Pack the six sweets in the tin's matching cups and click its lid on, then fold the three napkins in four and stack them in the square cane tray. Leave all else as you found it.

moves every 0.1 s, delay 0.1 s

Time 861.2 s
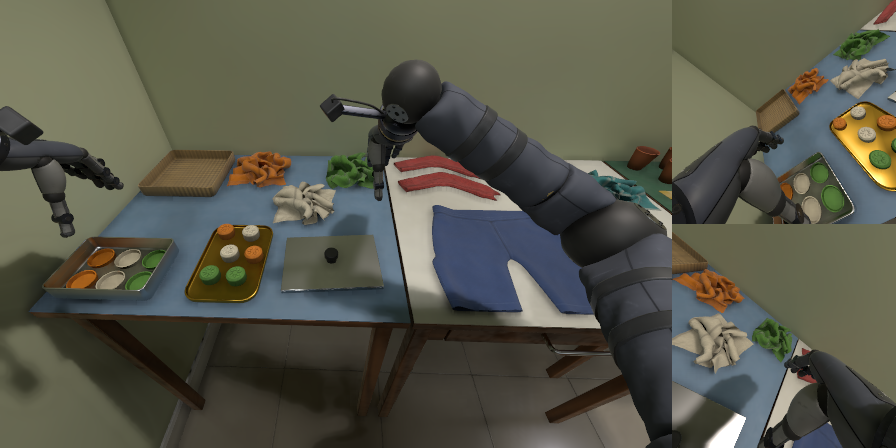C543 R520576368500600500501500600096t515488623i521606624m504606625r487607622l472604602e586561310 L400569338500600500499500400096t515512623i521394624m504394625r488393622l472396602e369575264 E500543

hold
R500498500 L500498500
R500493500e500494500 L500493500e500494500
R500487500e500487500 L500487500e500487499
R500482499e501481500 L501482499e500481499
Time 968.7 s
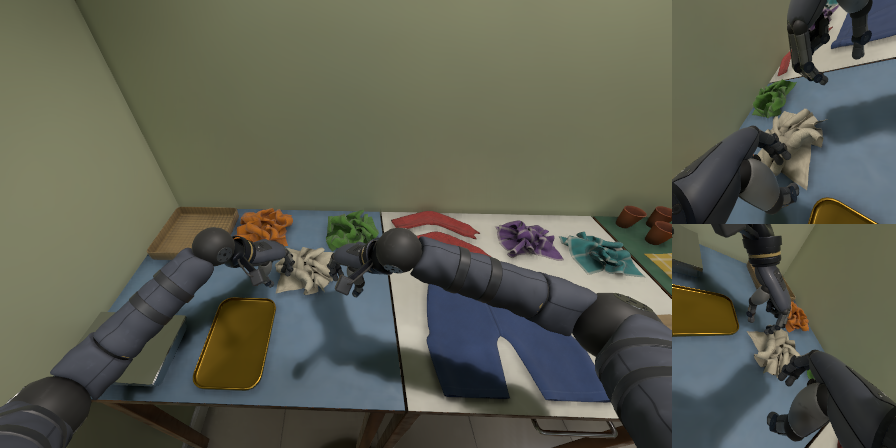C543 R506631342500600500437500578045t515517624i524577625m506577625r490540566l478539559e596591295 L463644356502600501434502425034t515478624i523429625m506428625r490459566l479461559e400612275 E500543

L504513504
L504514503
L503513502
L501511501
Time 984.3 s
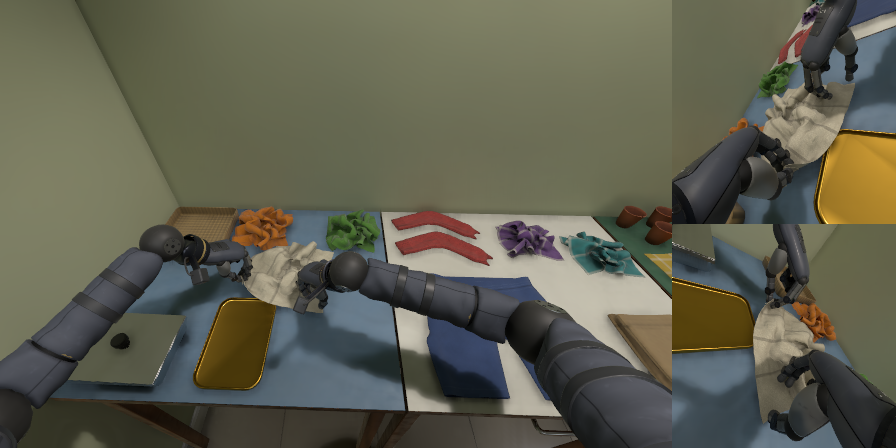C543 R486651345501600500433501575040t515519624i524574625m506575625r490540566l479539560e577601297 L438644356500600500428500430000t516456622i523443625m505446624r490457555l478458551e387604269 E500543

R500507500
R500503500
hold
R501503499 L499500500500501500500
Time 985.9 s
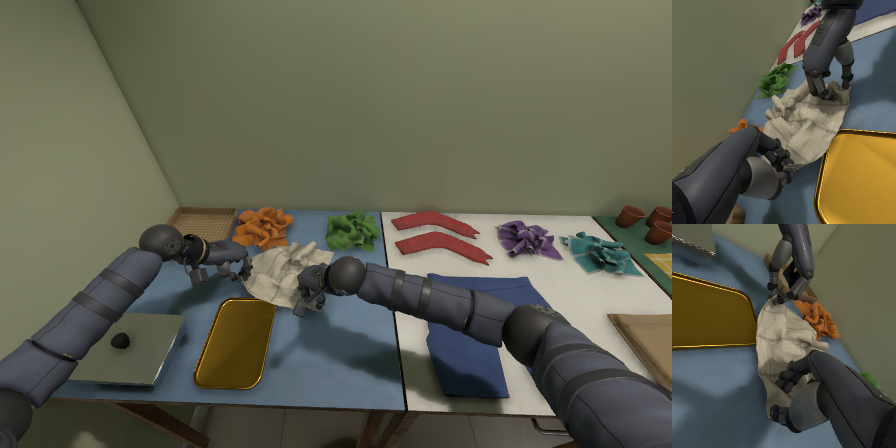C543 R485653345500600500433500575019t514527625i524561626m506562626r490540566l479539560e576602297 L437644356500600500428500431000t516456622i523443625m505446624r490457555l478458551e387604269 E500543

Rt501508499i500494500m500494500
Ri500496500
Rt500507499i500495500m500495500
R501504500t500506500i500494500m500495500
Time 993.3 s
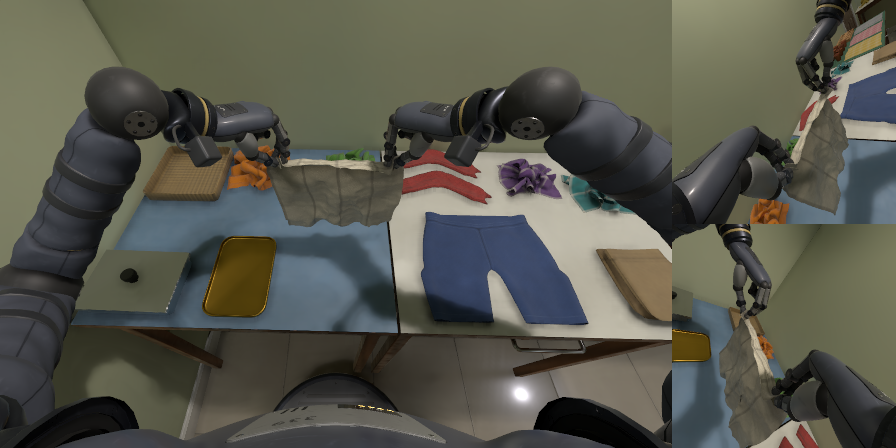C556 R525581345482597518432475569000t514541625i524550626m505550626r490543556l478542551e619567287 L472581345518597518431525432000t516456622i523442625m505447624r490457555l478458551e393591289 E500556

hold
hold
hold
hold
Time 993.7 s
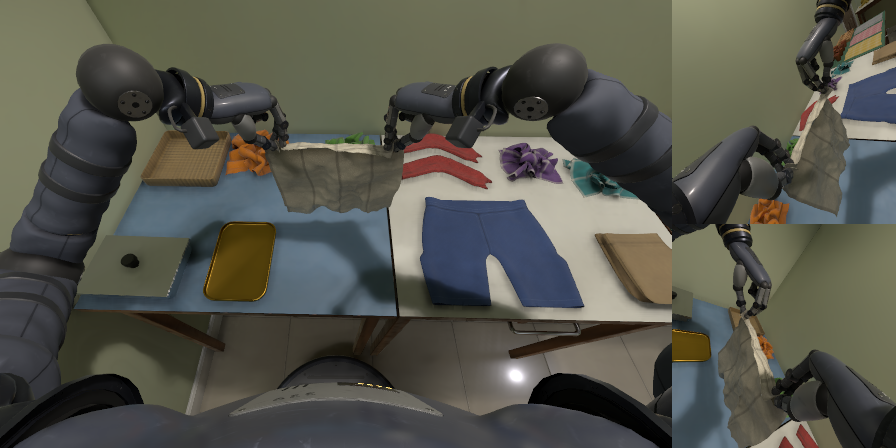C557 R525580345482597518432475569000t514541625i524550626m505550626r490543556l478542551e619567288 L472581346518597518431525432000t516456622i523442625m505447624r490457555l478458551e393591289 E500557

hold
hold
hold
R501502499 L499501499
R501504497 L499503497
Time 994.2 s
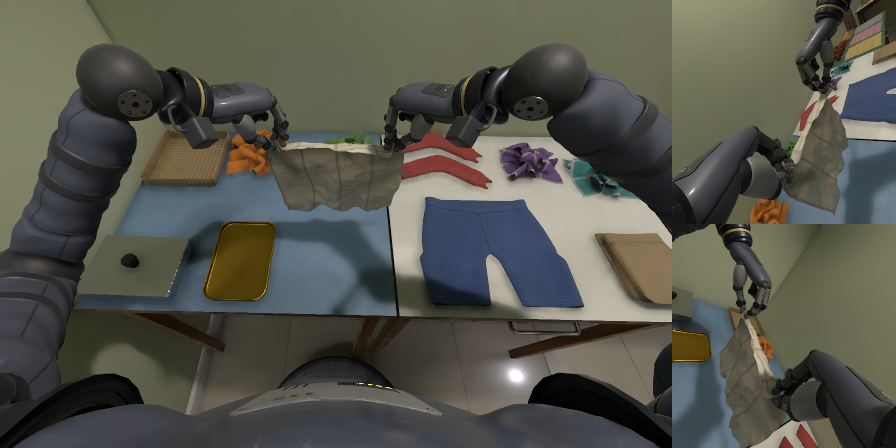C557 R525580345482597518432475569000t514541625i524550626m505550626r490543556l478542551e619567287 L472581346518597518431526432000t516456622i523442625m505447624r490457555l478458551e393591289 E500557

R500507493 L499507493
R500509490 L498510490
R500512487e505501492 L498512488
R500514486e507501490 L499513486
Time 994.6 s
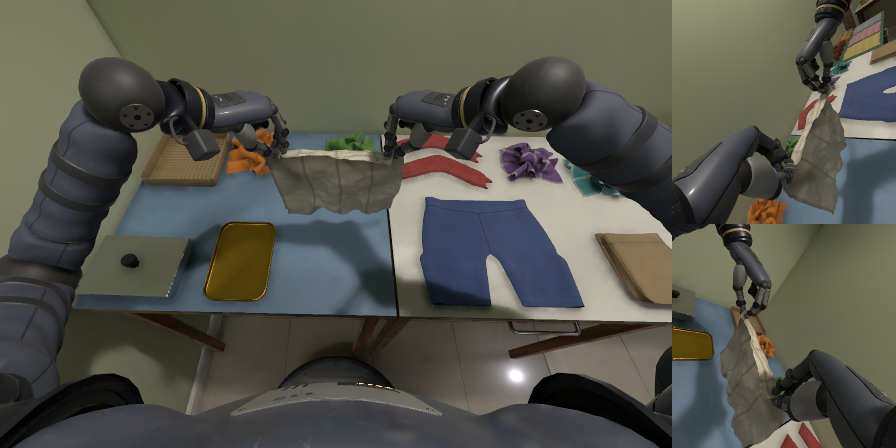C557 R525584342482597518432474569000t514541625i524550626m505550626r490543556l478542551e621568285 L472584342518597518431526432000t516456622i523442625m505447624r490457555l478458551e391593285 E500557

R501514486 L499513485
R500514485 L499514485500500500500
R500515486 L499515486
R500516488 L499516489
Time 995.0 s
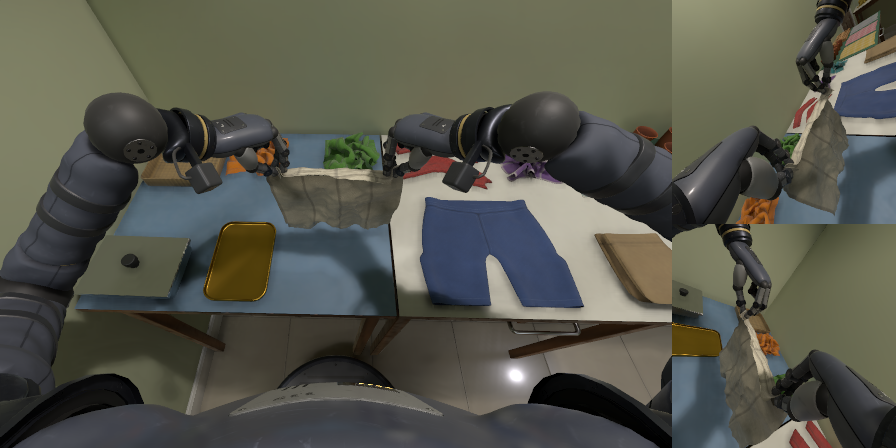C557 R525590336482597518432474569000t514541625i524550626m505550626r490543556l478542551e623570281 L472590336519597518432526432000t516456622i523442625m505447624r490457555l478458551e389596279 E500557

R500518495 L499518495
R500519503 L499518502
R500517510 L499516510
R500514514 L499514515
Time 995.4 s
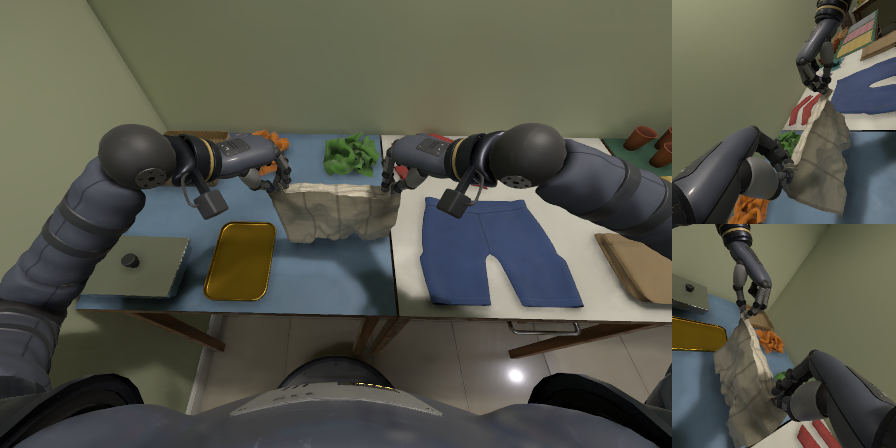C557 R525597335482597518432475569000t514541625i524550626m505550626r490543556l478542551e623573279 L472597335519597518432526432000t516456622i523442625m505447624r490457555l478458551e388599275 E500557

R500513516 L499514516
R500513516 L499513516
R501513515 L499513515e507507501
R500513516 L499513516
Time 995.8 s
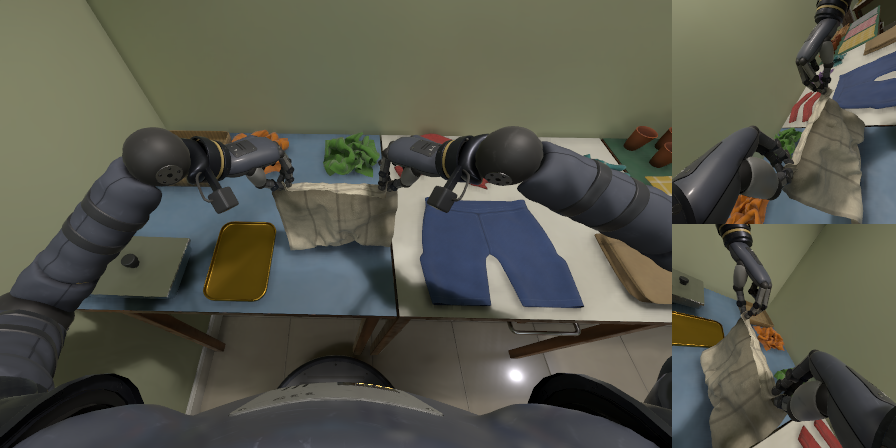C557 R525602341482597517432475569000t514541625i524550626m505550626r490543556l478542551e621575281 L472602342518597518431526432000t516456622i523442625m505447624r490457555l478458551e391601275 E500557

R500513516500500499500 L499513516500500501500
R500513516499500498500 L499513516499500502500
R500513516 L499513516499500502500
R500513516499500498500 L499513516499500501500
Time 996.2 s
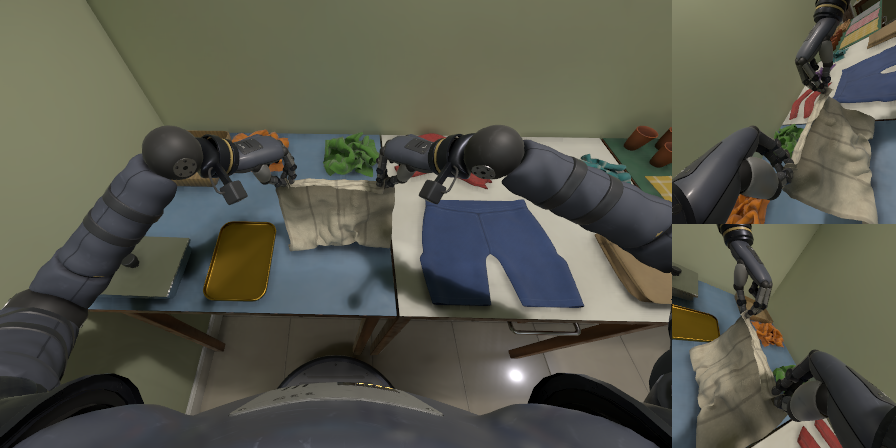C557 R525608348483597517431476569000t514541625i524550626m505550626r490543556l478542551e618577283 L472608348517597516431524432000t516456622i523442625m505447624r490457555l478458551e393602277 E500557

R500514515 L499513516499500501500
R500513516499500499500 L499513516499500502500
R500514516498500498500 L499513516499500502500
R500513516 L499513516499500502500
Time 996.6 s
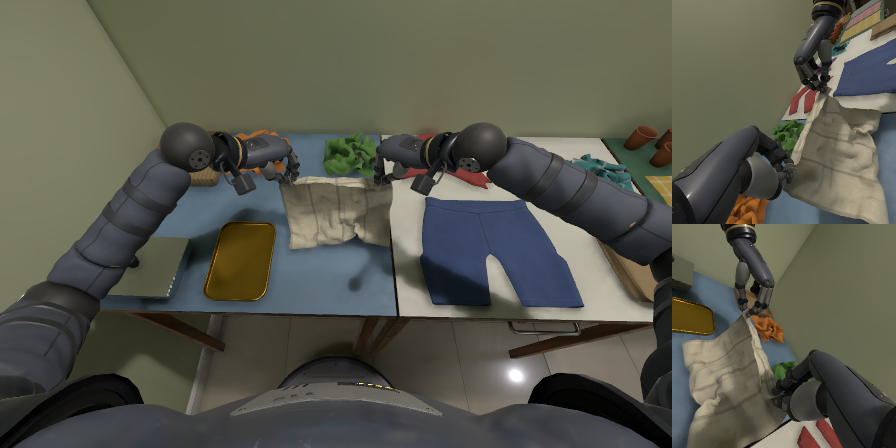C557 R525613355485598515431479569000t514541625i524550626m505550626r490543556l478542551e614579287 L472613355515598515430521431000t516456622i523442625m505447624r490457555l478458551e397602281 E500557

R500513516499500499500 L499513516
R500513515499500498500 L499513516499500501500
R500514515499500498500 L499513516499499502500
R500514516499500498500e491500509 L499513516499499502500
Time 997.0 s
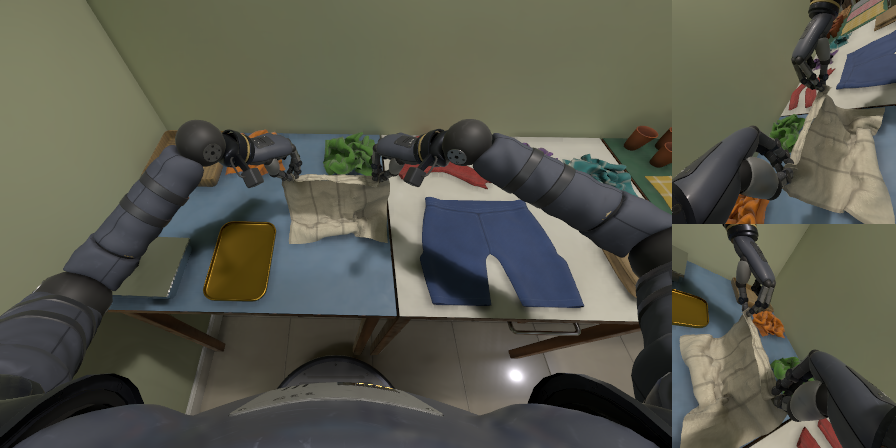C557 R525619362487598513431482570000t514541625i524550626m505550626r490543556l478542551e610581290 L472619362514598513430519431000t516456622i523442625m505447624r490457555l478458551e400603284 E500557

R500513516499500498500 L498513516498500502500
R500513516499500498500 L498513516
R500514515498500498500 L498513516499500502500
R501513516 L499513516499500502500
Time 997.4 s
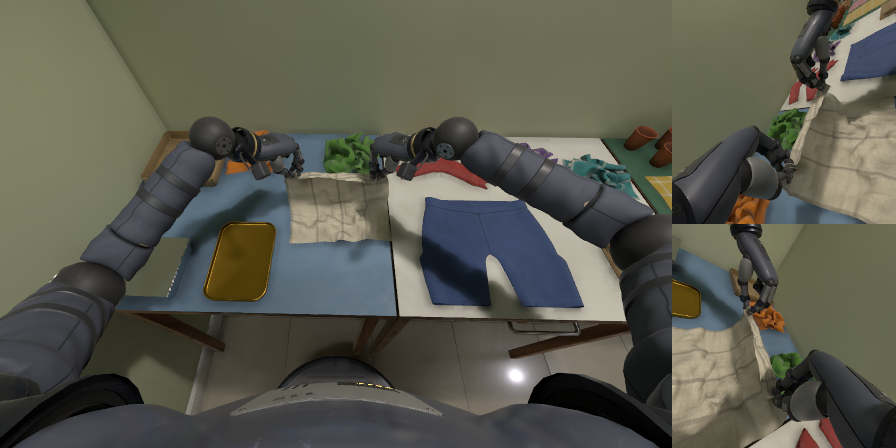C557 R525624369489599511430485570000t514541625i524550626m505550626r490543556l478542551e606581294 L472624369512599510430516430000t516456622i523442625m505447624r490457555l478458551e404602288 E500557

R500513516499500498500 L499513516499500502500
R501513516498501498500 L499513516498500502500
R500513516498500498500 L499513516498500502500
R500513516498500498500 L498512516499500502500
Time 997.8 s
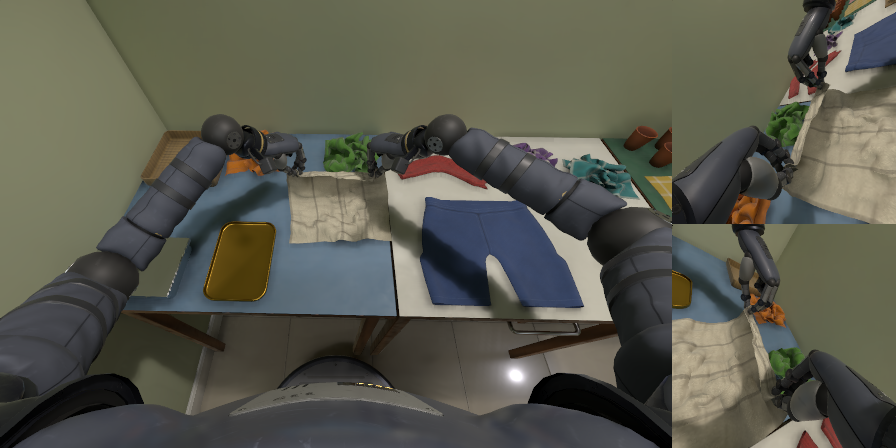C557 R525630376491599508430488571000t514541625i524550626m505551626r490543556l478542551e600582298 L472630376509599508429512430000t516456622i523442625m505447624r490457555l478458551e409601292 E500557

R501511513499500498500 L498511513499500502500
R500509510499500498500 L498509510499499502500
R500506506 L498507507
R501504503 L498504505500500501500
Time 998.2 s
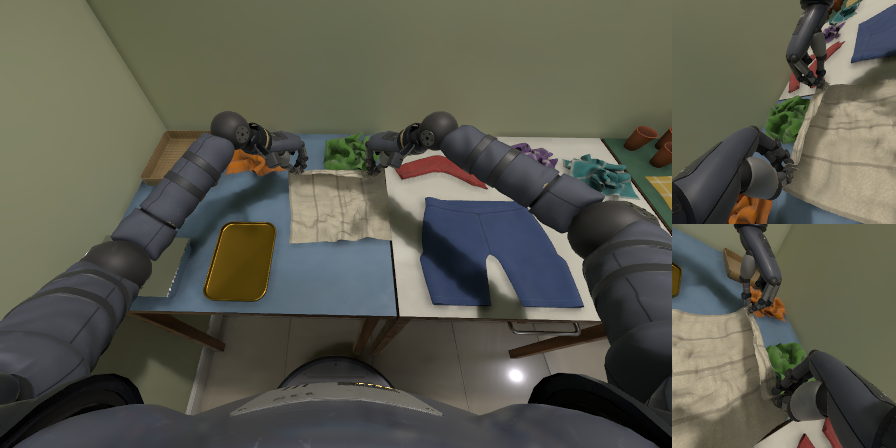C557 R525634381493600506430491571000t514541625i524550626m505551626r490543556l478542551e596583301 L472634381507600506429509430000t516456622i523442625m505447624r490457555l478458551e412600295 E500557

R501503502500500499500
hold
hold
hold
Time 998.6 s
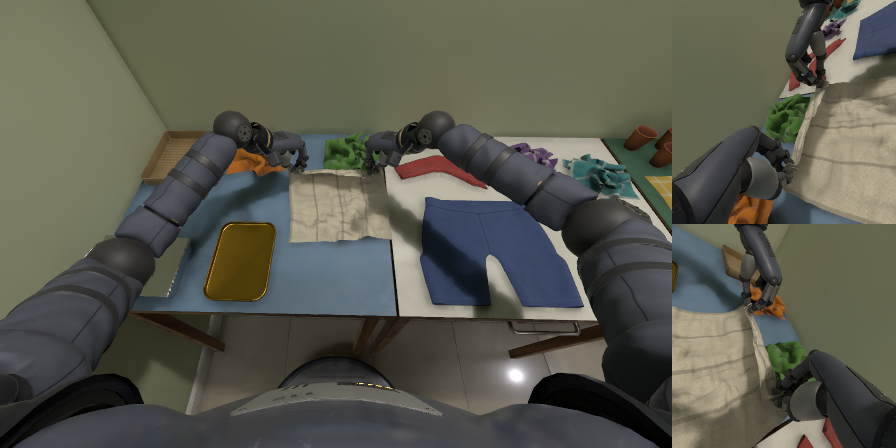C557 R525634382494600506430491571000t514541625i524550626m505551626r490543556l478542551e596583301 L472634382507600506429509430000t516456622i523442625m505447624r490457555l478458551e413600295 E500557

R501501498 L498500498
R501499496 L498499496
R501497492 L499497493
R502495489 L499495489
R503494487 L499494486
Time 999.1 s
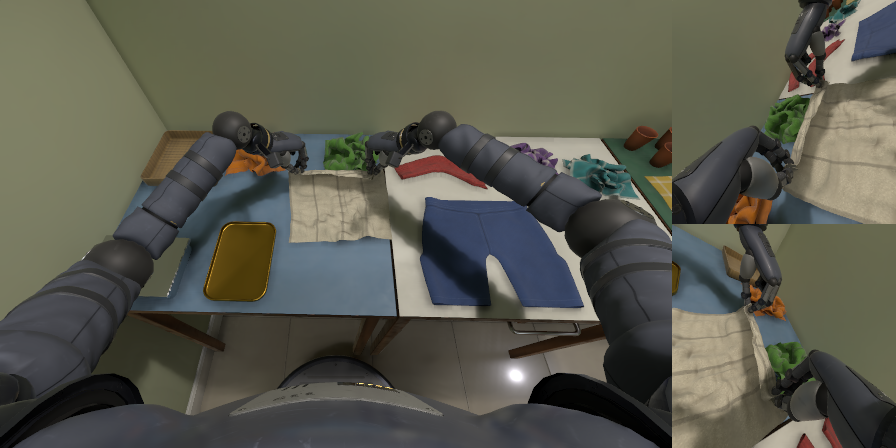C557 R525633380494600506430491571000t514541625i524550626m505551626r490543556l478542551e598583300 L473633380507600506429509430000t516456622i523442625m505447624r490457555l478458551e411601294 E500557

R502493486 L500493484
R502493485 L500493484
R502494484 L500494484
R503496484 L500496483
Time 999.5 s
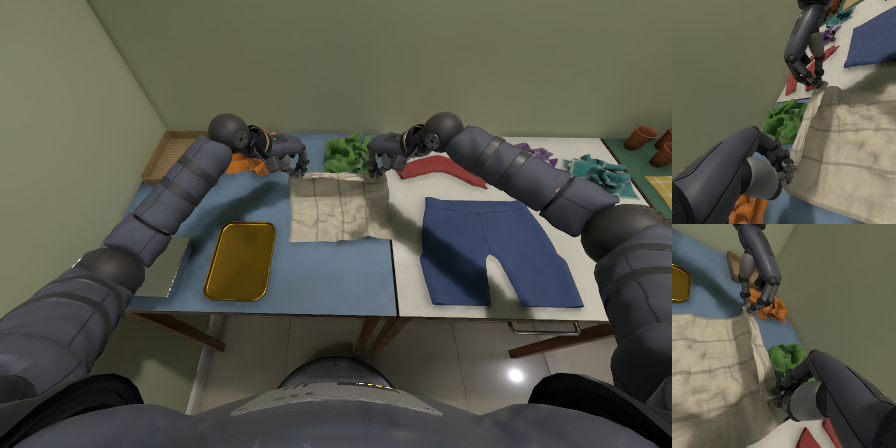C557 R526629374494600506430491571000t514541625i524550626m505551626r490543556l478542551e603582297 L473630373507600506429509430000t516456622i523442625m505447624r490457555l478458551e408602291 E500557

R502498483 L500497482
R502500483499500499500 L500500482
R502503483e509497494 L500503482499500501500
R503506484499500499500 L500505482
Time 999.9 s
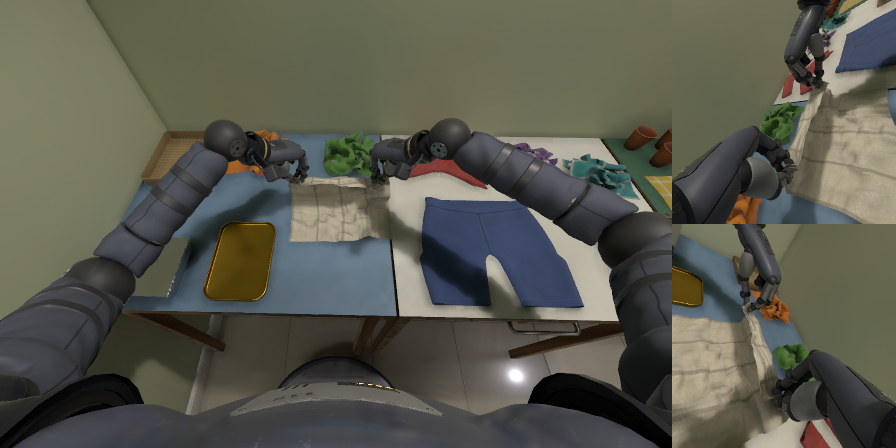C557 R526628366494600506430492571000t514541625i524550626m505551626r490543556l478542551e607581294 L474629365506600506429509430000t516456622i523442625m505447624r490457555l478458551e405603287 E500557

R502507484499500499500 L500506482499500501500
R502508484499500499500 L500507483498500502500
R502508484499500498500 L500508483
R502509485 L501509484499500501500
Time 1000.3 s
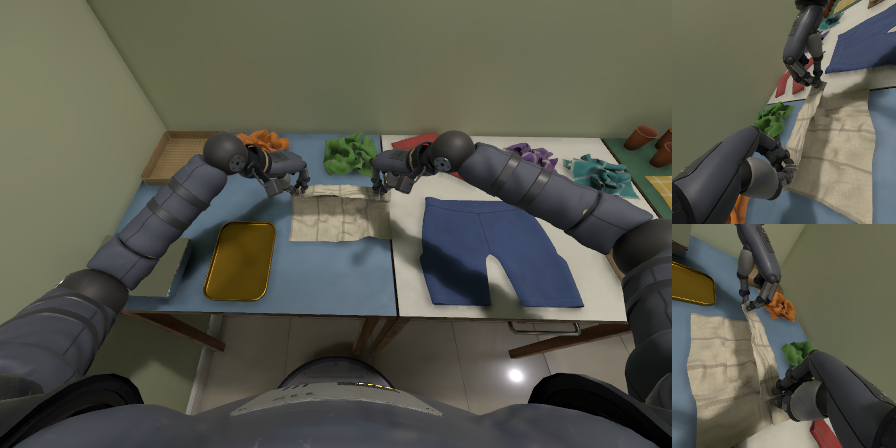C557 R527631360495600505430493571000t514541625i524550626m505551626r490543556l478542551e610582290 L475631358505600504429507430000t516456622i523442625m505447624r490457555l478458551e403605283 E500557

R502510486499500499500 L500510484499500501500
R501511486498500499500 L499511485499500502500
R501512487498500498500 L500512486499500502500
R502514488 L500514486498500501500
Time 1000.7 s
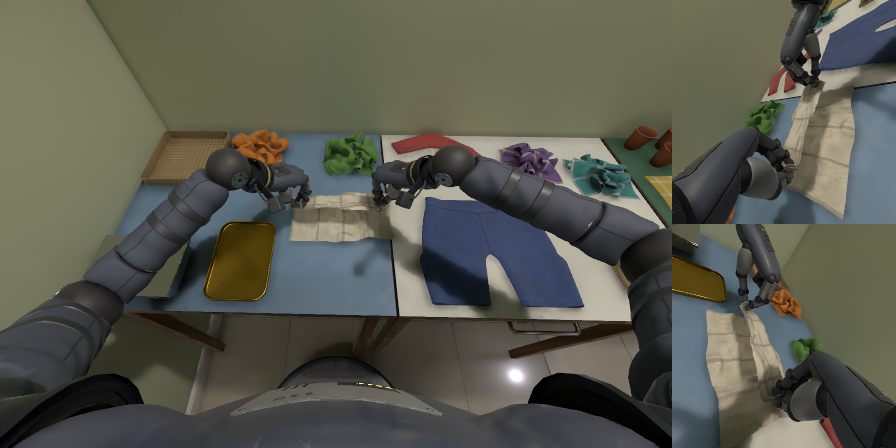C557 R528635354497600503430496571000t514541625i524550626m505551626r490543556l478542551e611583288 L476635351503600503429505430000t516456622i523442625m505447624r490457555l478458551e401607279 E500557

R502514488499500498500 L500514487498500501500
R501514488498499498500 L500514488498500502500
R501514489 L499514488
R501512491499500499500 L499513489499500502500
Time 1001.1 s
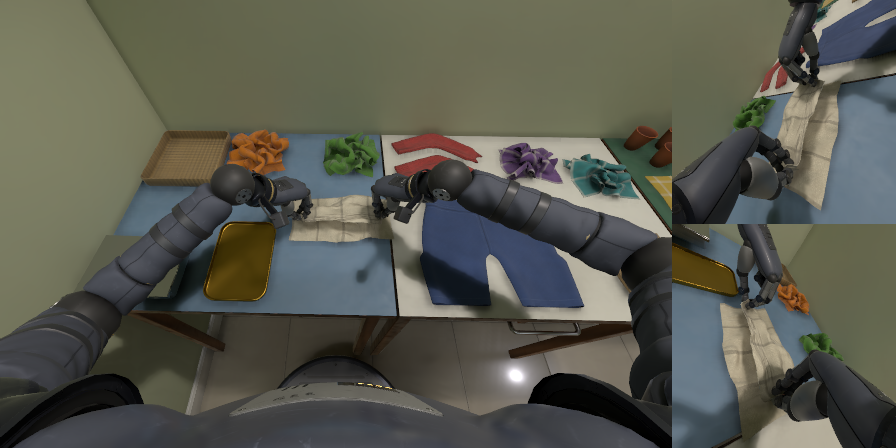C557 R528640349499600501429498571000t514541625i524550626m505551626r490543556l478542551e612585285 L476640346502600501429502430000t516456622i523442625m505447624r490457555l478458551e401609275 E500557

R501510493 L499510492
R501507495499500499500 L499507495
R501505497 L499505497
R500503498500500499500 L498503498
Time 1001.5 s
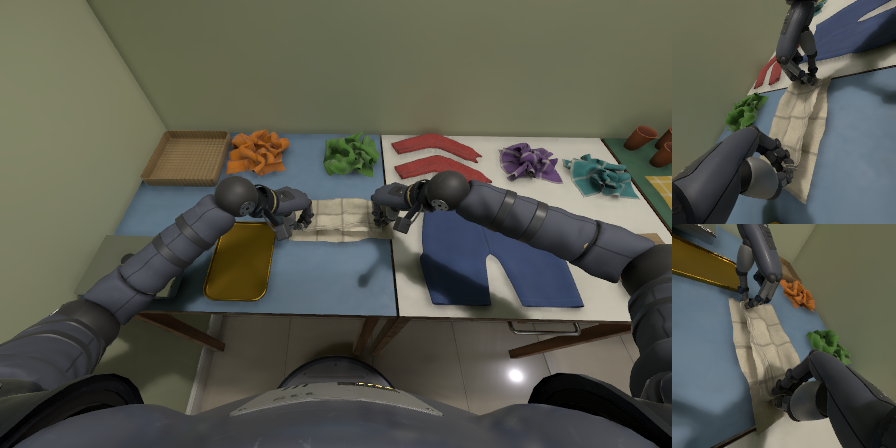C557 R528644346499600500430500571000t514541625i524550626m505551626r490543556l478542551e612586284 L476644343501600500429501430000t516456622i523442625m505447624r490457555l478458551e401610273 E500557

L498502499
hold
R501501500
hold
R501502500 L498502499
R501503499501500500500 L498502499500500500500
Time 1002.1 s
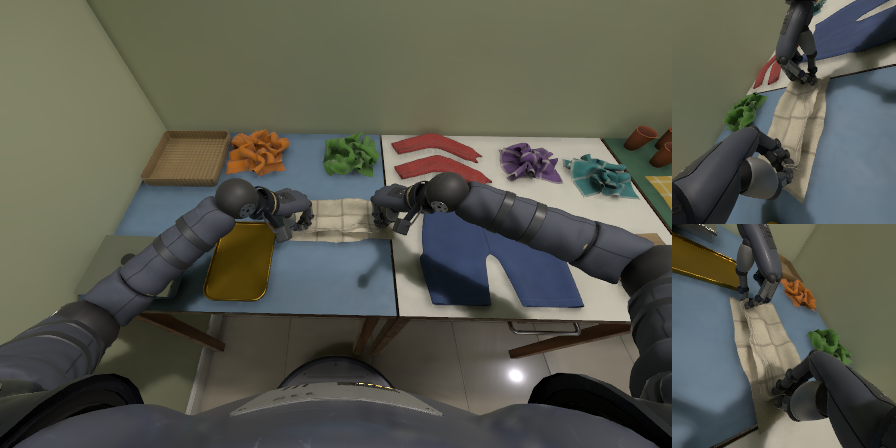C557 R528644346500600500430500571000t514541624i524550626m505551626r490543556l478542551e612587284 L476644342501600500429501430000t516456622i523442625m505447624r490457555l478458551e400610273 E500557

R501504498502500501500 L498503498501500499500
R501504497503500503500 L498505497503500498500
R501505497503500503500 L497506497504500497500
R501506497503500503500 L497506497504500496500
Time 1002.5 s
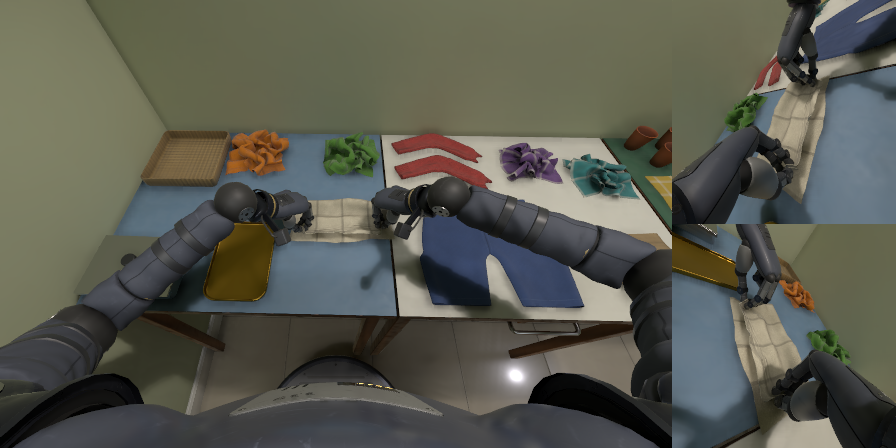C557 R528645345496600503430495571000t514541625i524550626m505551626r490543556l478542551e613588282 L476645342503600503429505430000t516456622i523442625m505447624r490457555l478458551e399611270 E500557

R501506497503500503500 L498505497503500497500
R501505497503500503500 L498504498502500498500
L498504498502500498500
R500502499501500501500
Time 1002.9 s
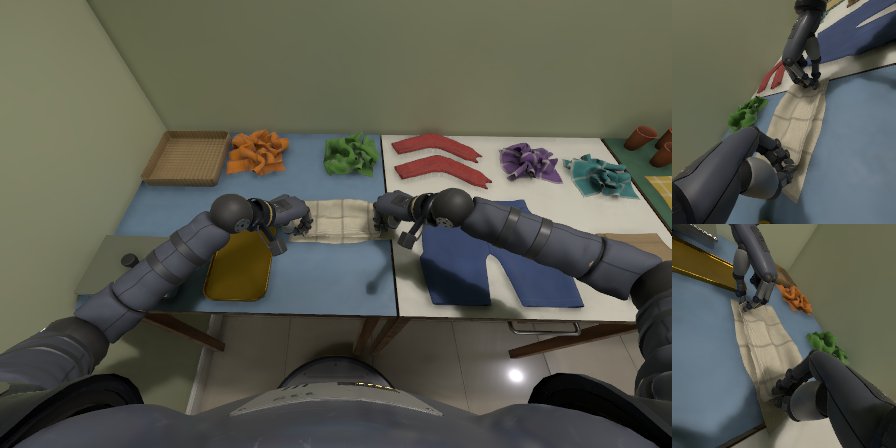C557 R528647344492599508430489571000t514541625i524550626m505551626r490543556l478542551e615589279 L476647341508599508429511430000t516456622i523442625m505447624r490457555l478458551e397612266 E500557

hold
hold
hold
L499501500m500507497
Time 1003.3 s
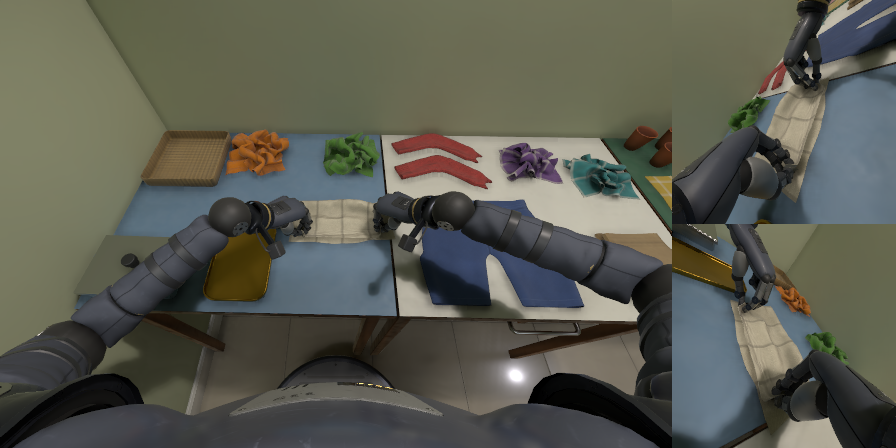C557 R528648344491599508430488571000t514541625i524550626m505551626r490543556l478542551e615589278 L476648341509599508430512430000t516456622i523442625m505447624r490457555l478458551e397612266 E500557

Rt503513494i498494497m501496496r500499502l501499501 Lt500494497i499505497m501502498r500501502l501501502
Rt502497498i500510501m502509498r500499504l500500503 Lt499509501i500496500m501492501r500502506l501503504
Rt501485500i500517500m501515499r500496507l500498504 Lt499519502i501489500m501485501r500501506l500502506
Rt500482501i499517500m501518500r500498508l501498507 Lt499521503i501489501m500485502r500502508l501502507
Ri499513499m500512501l501498505 Lt499514502
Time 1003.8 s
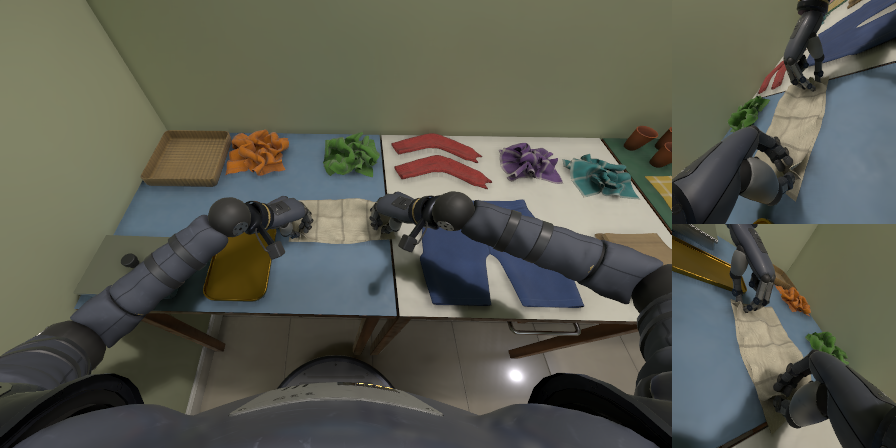C557 R529648344492599508430488571019t515530624i524564626m506564625r490540563l478540556e615589278 L476648341509599508430512430022t515471624i524433625m506434625r490458562l478461557e397612266 E500557

Rt500494500i499505499l501499504 Li500497500m500497500
Ri500501500 Lt500501500
Rl500500501
R500500500
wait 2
R501498499 L500499500
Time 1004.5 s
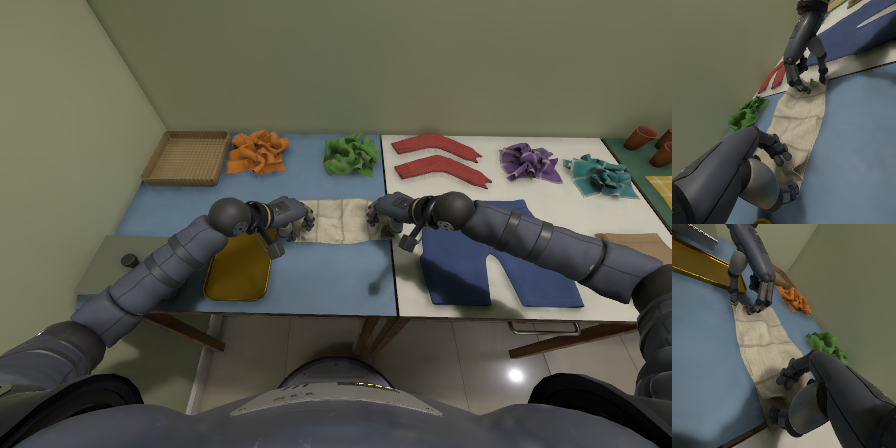C557 R528648344492599508430488571030t515524624i524569626m506570625r490540566l479539560e615589278 L476648341509599508429512430030t515476625i524431625m506431625r490460566l479461559e397612266 E500557

R501495499 L500497499
R502490498 L499495499
R505487497 L498493499
R509485497499500499500 L498492498
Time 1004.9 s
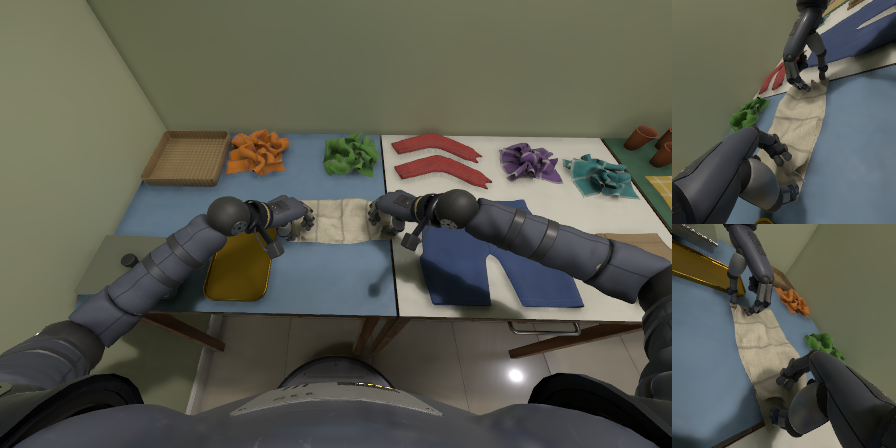C557 R530644343492599508430488571030t515524624i524569626m506570625r490540566l479539560e617587278 L476646340509599508430512430030t515476625i524431625m506431625r490460566l479461559e397611266 E500557

R512485498498500498500 L499491498
R514484498 L500490499500502501500
R515485498498500498500 L500490501499503501500
R515485499498500498500 L501491502499504501500
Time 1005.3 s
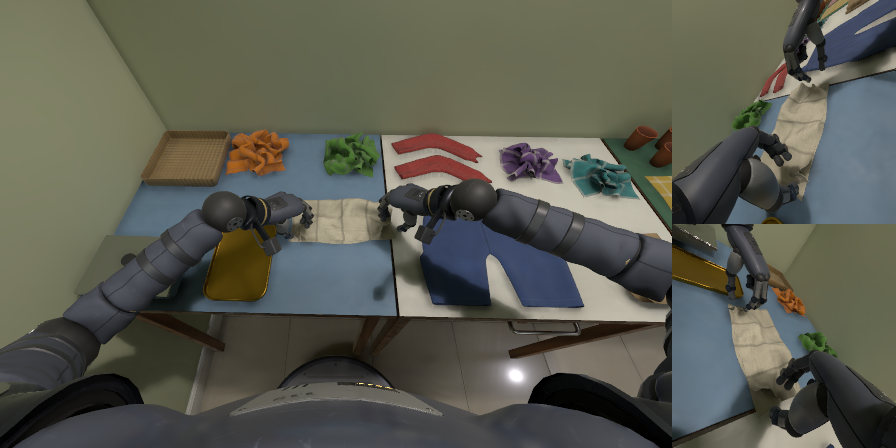C557 R536637342494600506430492571030t515524624i524569626m506570625r490540566l479539560e621581276 L475641340508599508428511432030t515476625i524431625m506431625r490460566l479461559e396610268 E500557

R515486499498500498500 L502491502499505502500
R515486498498500498500 L502490502498505502500
R515485498498500498500 L502490502498505501500
R515486499498500498500 L502491503499505501500
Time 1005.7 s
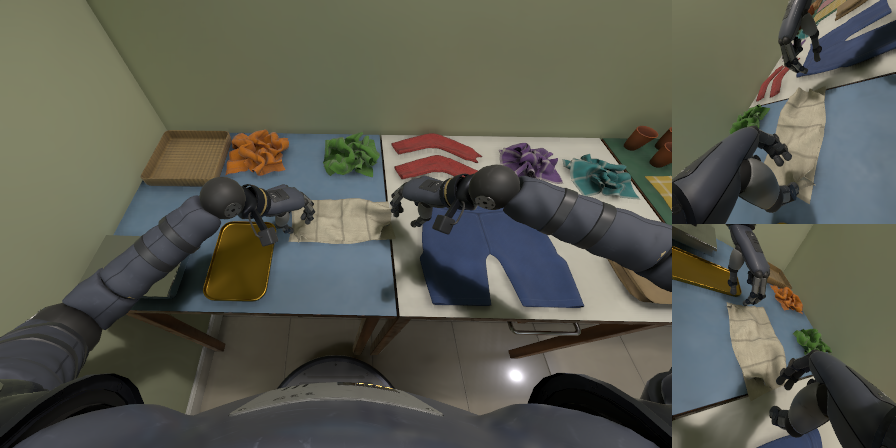C557 R543630341497600503430496571030t515524624i524569626m506570625r490540566l479539560e624576274 L476637341506600505422508437030t515476625i524431625m506431625r490460566l479461559e396607272 E500557

R514486499498500498500 L502491503499505501500
R512488498498500498500 L502492502499504501500
R510490499 L501493502499503501500
R507494499499500499500 L501496501
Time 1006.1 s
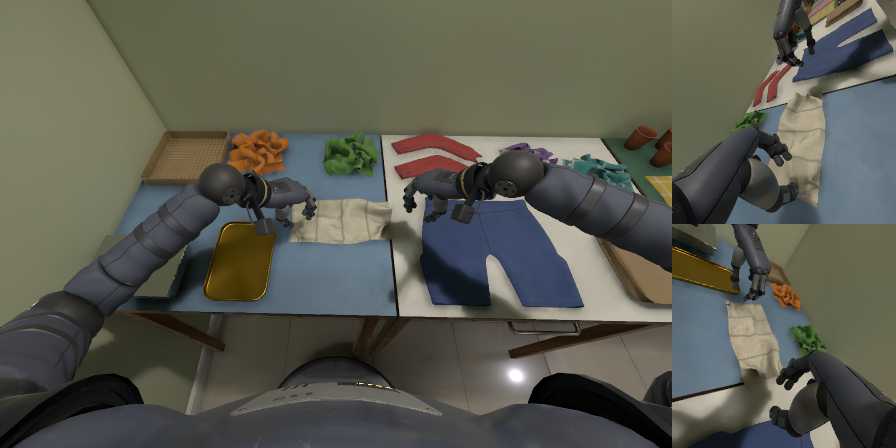C557 R548625341500600501430499571030t515524624i524569626m506570625r490540566l479539560e627571272 L477634342505600503419506442030t515476625i524431625m506431625r490460566l479461559e396605276 E500557

R503496500 L501497500500501501500
R501498500
hold
hold
L500501500500502500500t500495500i500504500m500504500
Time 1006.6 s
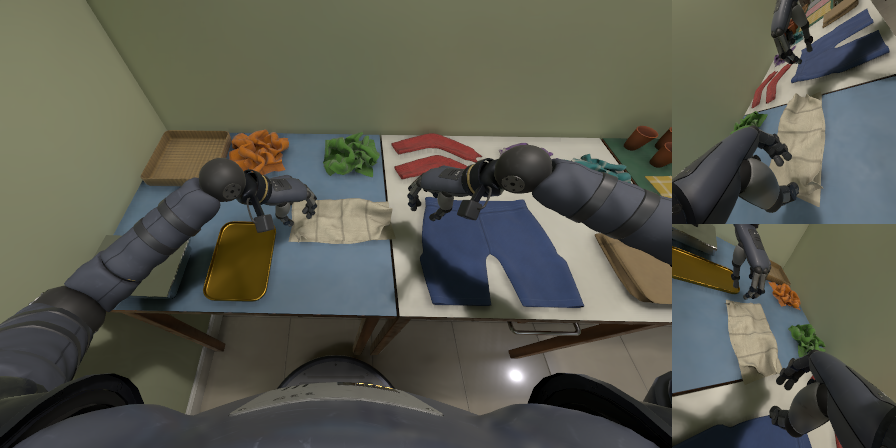C557 R549624340500600500430500571030t515524624i524569626m506570625r490540566l479539560e627571272 L477633342504600503418505443030t515476625i524431625m506431625r490460566l479461559e397605277 E500557

L501503499499504500500i500505500
L502506499499506500500m500504500
L502508498500509501500t500494499
L503509497500511501500t500500499m500499500
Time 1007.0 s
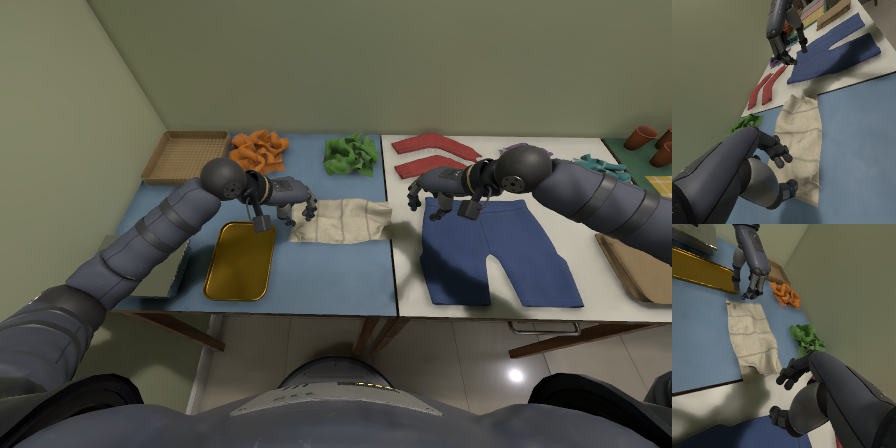C557 R549624340500600500430500571030t515524624i524569626m506570625r490540566l479539560e627571272 L478636341503600502413504451020t515471624i524435625m506435625r490460566l479461559e397604278 E500557

R500500500 L503510497499512501500t500495499i499502500m500502500
L503511497499513502500t500502500i500501500m500501500
L503512497500514502500m500501500
L503511497500513501500i500499500
